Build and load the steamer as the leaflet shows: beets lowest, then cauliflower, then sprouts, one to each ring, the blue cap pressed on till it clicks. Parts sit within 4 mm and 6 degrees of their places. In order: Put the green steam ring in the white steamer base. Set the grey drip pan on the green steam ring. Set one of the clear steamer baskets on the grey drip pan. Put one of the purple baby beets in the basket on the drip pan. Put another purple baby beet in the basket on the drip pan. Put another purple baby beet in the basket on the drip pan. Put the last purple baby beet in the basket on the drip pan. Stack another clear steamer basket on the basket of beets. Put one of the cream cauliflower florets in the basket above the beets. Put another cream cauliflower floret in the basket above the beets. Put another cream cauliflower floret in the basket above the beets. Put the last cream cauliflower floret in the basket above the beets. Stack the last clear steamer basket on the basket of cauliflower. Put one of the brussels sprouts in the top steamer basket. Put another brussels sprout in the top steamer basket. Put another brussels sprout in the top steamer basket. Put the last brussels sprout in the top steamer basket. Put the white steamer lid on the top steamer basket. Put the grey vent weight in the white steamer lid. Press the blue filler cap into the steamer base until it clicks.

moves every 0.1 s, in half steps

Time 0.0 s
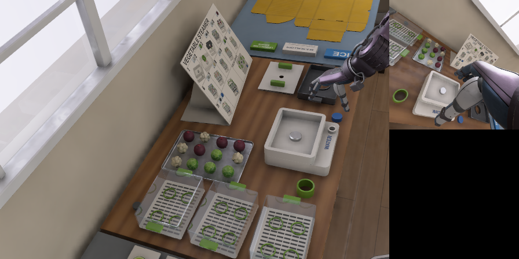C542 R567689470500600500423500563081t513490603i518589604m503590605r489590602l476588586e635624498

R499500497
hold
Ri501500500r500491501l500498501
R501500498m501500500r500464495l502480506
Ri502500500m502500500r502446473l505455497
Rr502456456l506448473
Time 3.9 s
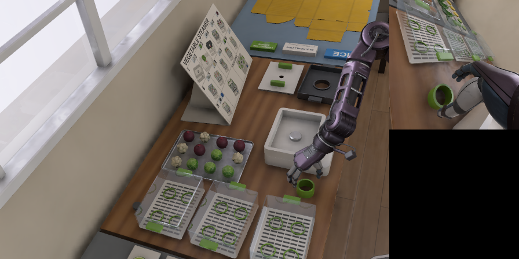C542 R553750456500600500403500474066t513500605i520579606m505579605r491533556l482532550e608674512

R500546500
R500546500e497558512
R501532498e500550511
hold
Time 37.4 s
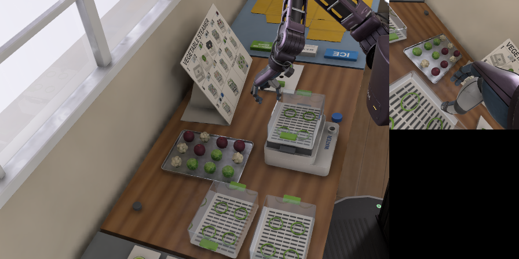C542 R532714509518598495403519516045t512511604i520568605m505568605r492534551l482533547e568643568

R446554489490450507500
R445568491490450507500r500500502l500500501
R448576490490450507500r500500502l500500501
R449580491489448506500
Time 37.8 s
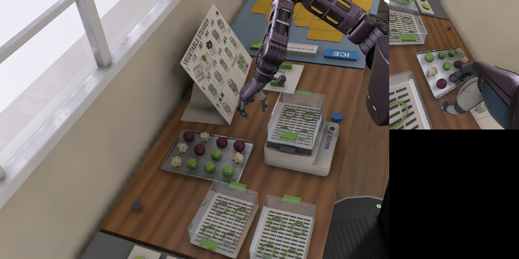C542 R520727508516599494403515480045t512511605i520568605m505568605r492534554l482534549e561656573

R448584490488448503500r500500502
R449584491488452503500l501499501e470576504
R453576493490458502500
R464560493492466503500
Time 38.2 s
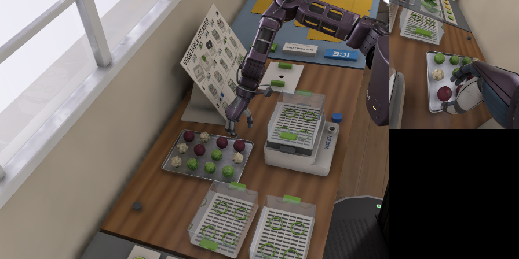C542 R509743506517598493416511447045t512511605i520568605m505568605r492534556l482533550e555672574

R480536496495480502500
R495514498497492501500
hold
R503498497
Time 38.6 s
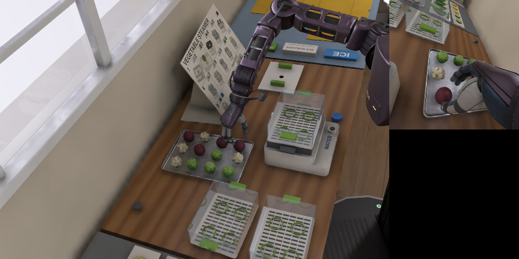C542 R507748506517598492421509439045t512511605i520568605m505568605r492534556l482533550e553677574

R503502497
R501520498
R502538496
R503544497
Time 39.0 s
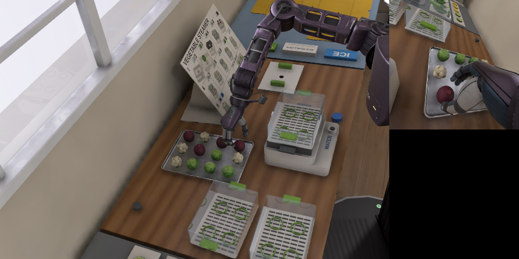C542 R507751506517598492421509439045t512511605i520568605m505568605r492534556l482533550e553680573

R503538499
R503524499
hold
hold
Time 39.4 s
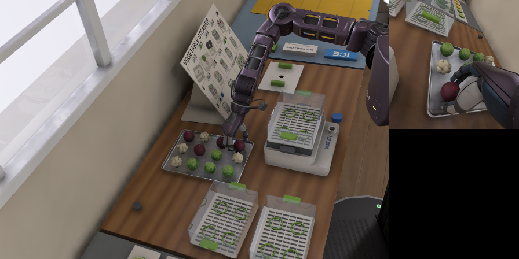C542 R507757505517598492421509439045t512511605i520568605m505568605r492534556l482533550e552683573

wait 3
R500498500
hold
hold
R501500498
hold
Rt500505500i500494500m500495500
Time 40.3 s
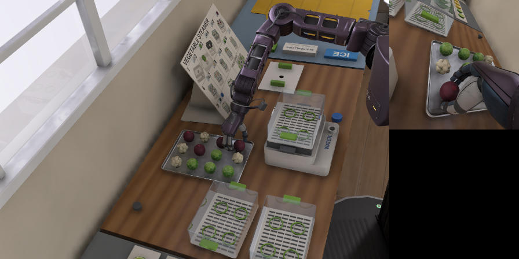C542 R506757506517598492421509439045t512511605i520568605m505568605r492534556l482533550e552683573

Ri500490500
Rt500505500i500495500m500495500
Rt500504500i500495500m500495500
Rt501500500i500501500m500495500
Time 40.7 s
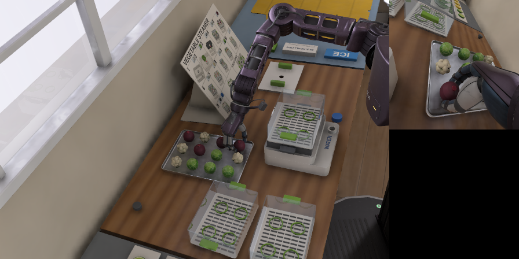C542 R506757506517598492421509439036t512514605i520562606m505562605r492534556l482533550e552683573

Rt501504499i500497499m500499499
Rt501509499i499495499m500498499r500500498l500500498
Rt500508499i499496499m500500499
Rt500508499i499496500m500498500r500500497
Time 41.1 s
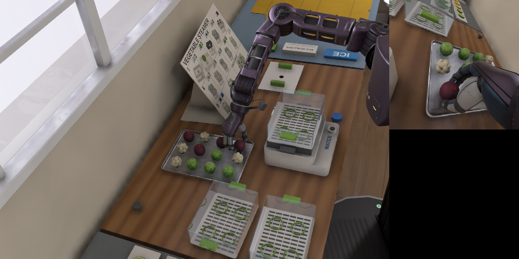C542 R506757506517598492421509439034t512515604i520562605m505562605r492534554l482533548e552683573

Ri500495500l501500498
Rt500508499i500494499m500496499r500500498
Rt501509499i500493499r500500498l501500498
hold
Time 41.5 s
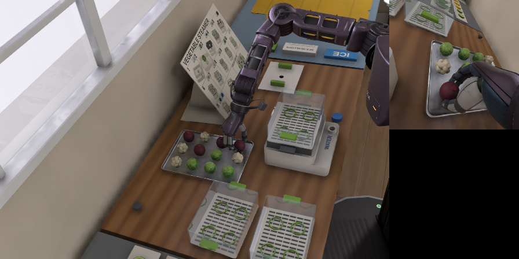C542 R506757506517598492421509439033t512515604i521561606m505561605r492533552l483533546e552683573

R503494499r500500498l500500498e499494497
R503468499e504478502
R502438496r500500498e510462507
R502408496
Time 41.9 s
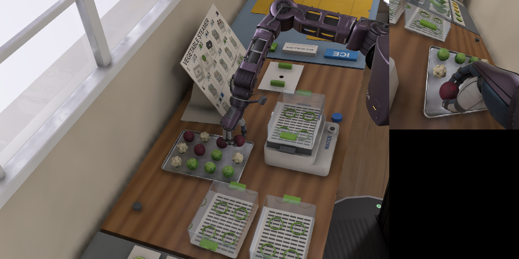C542 R506749506517598492421508439033t512515605i521561606m505561605r492533550l482533545e553679573

R503392497
R509384500500496500500r500501499l500501499
R518388499500492500500t501511498i499493498m500496499e526452516
R539396500500482500500t501512498i498492498e530456522
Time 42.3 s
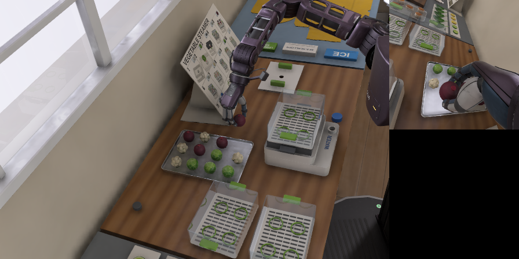C542 R509726506517598492423508436032t512515605i521561605m505560605r492534549l482534544e557669577

R562408503501472498500t502513497r499501499l500501499e533468530
R587430505501462498500m500496499e535482539
R604456506501454498500t502513498e534496543
R613476506501448498500e532504542
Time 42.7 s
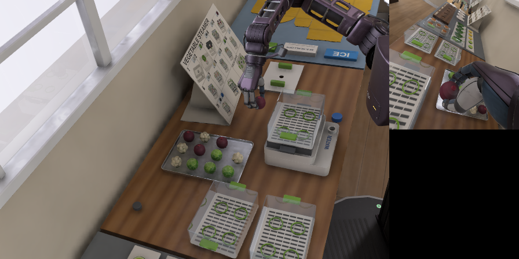C542 R527713508519598498444508418032t512516604i520561605m505560605r491535548l482535543e564664584

R615488507501446498500t501512498r500501499e529510539
R616500505501446498500e524516535
R616514505501446498500e519520530
R611530507501450498500e513526525
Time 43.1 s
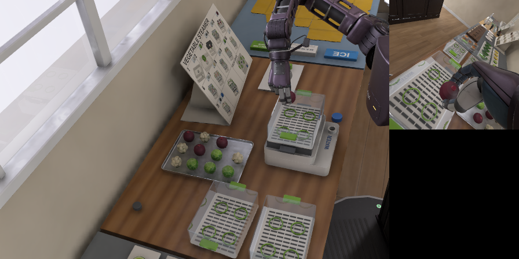C542 R550714510518598505479509403032t512516604i520561605m505560605r491536547l482535543e570666591

R604546506499454497500e508528521
R575558504499466497500
R546562500501478498500
R520542498501490498500
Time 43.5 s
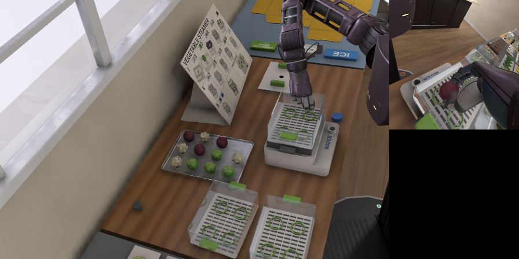C542 R564725511517598509500509400032t512516604i520561605m505560605r491536547l482535543e570672594

R508516497t501511498i500493499l500501500
Rt500509499i500494499m500498500
hold
R501502498
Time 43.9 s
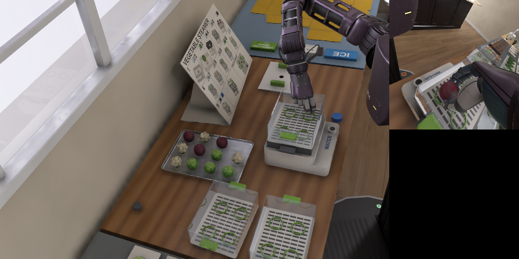C542 R564726511517598509500509400033t511516605i521561605m505561605r491536547l482535543e570673594

R499514497
R499526497
R501528498
R501524498
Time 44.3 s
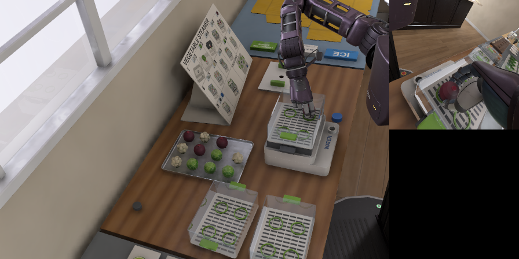C542 R564731511517598509500509400033t511516605i521561605m505561605r491536547l482535543e569675594

R501514498
hold
Rt502509498
hold
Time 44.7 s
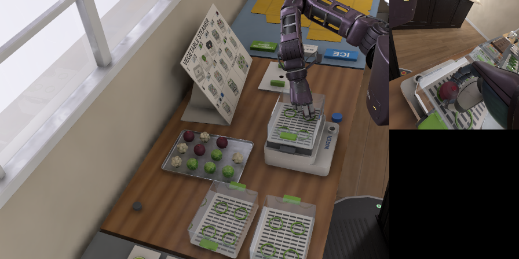C542 R564732511517598509500509400033t512516605i521561605m505561605r491536547l482535543e568676594

Rt502507499i499495499
Rt500502500i500498500m500499500
Rt499499500i500501500m500501500
Rt499497500i500503500m500504500
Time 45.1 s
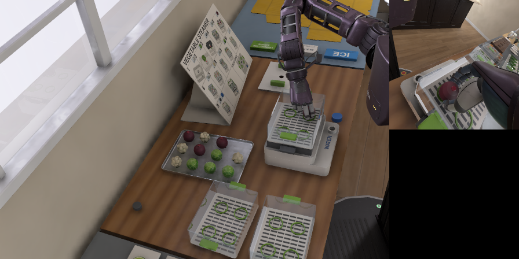C542 R564732511517598509500509400035t511514605i521562606m505561605r491536547l482535543e568676594

Rt500495500i500505500m500506500
Rt501495500i500506500m500507500r500500503l500498502
Rt501497500m500504500r500499503l500499502
Rt501500500i499502500r500498506l500499503
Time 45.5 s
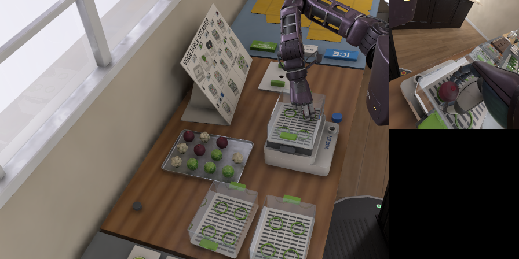C542 R564732511517598509500509400046t512510605i521568606m505568605r492535549l482534544e568676594

R499496497r500499504
R488476497499498502500r500500503l501498503
R472456499499494506500r500500502l501498503
R448444499499490513500l501499503e500478491
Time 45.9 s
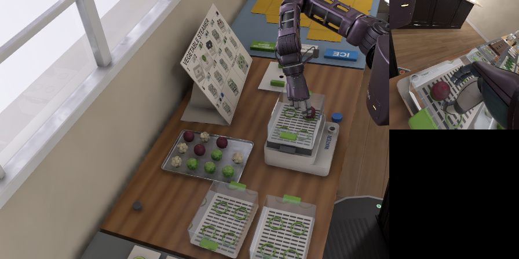C542 R560726511514599509503508400045t512511605i520568606m505568605r492534554l482532548e569675594

R426444498497488516500r500500502e495478487
R411452498496486518500
R404464499496484518500r500500501l500500501
R400480500494482519500
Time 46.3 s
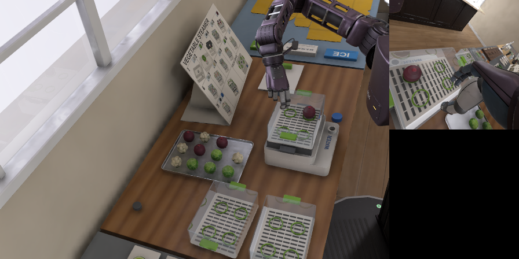C542 R543717511503600507511506401045t512511605i520568606m505568605r492534555l482533550e566672590

R398492499493482521500e474514475
R400510500493482521500e471520472
R400524500493484521500e468528468
R404538499493484521500e468538468
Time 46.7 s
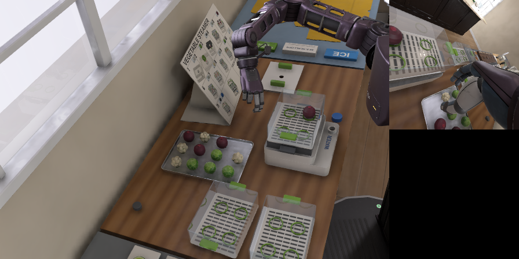C542 R519719511487599499524503403045t512511605i520568606m505568605r492534556l482532550e560677584

R408548501493484521500e472542470
R414560502492486518500e471550467
R419568500493486516500e474554465
R430578500494488515500e477554464
